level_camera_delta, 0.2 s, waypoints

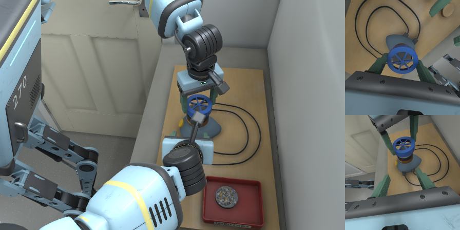R 20 587 406, 8 61 79, 99 0 -10, 70. L 50 591 520, 0 100 0, -94 -1 -34, 75. Base. Camera 1552, -3 77 63, 100 4 0

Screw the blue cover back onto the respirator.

R500502501500500500468 L500500500500500500491 B500500500
